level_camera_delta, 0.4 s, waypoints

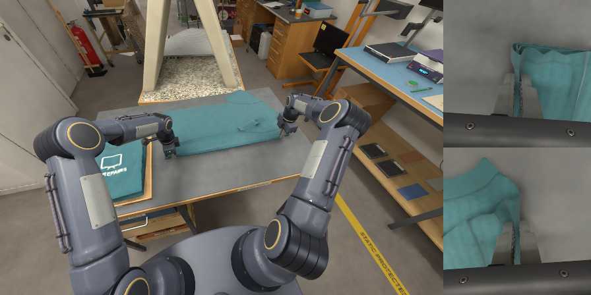R 323 675 610, -1 100 2, 25 2 -97, 6. L -236 675 477, 0 100 2, -26 -2 97, 6. Base. Head -15 52. Camera 1511, 0 79 61, 100 0 0

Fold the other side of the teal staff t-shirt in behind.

R498504504499500500501 L498502504500500500501 B500500500
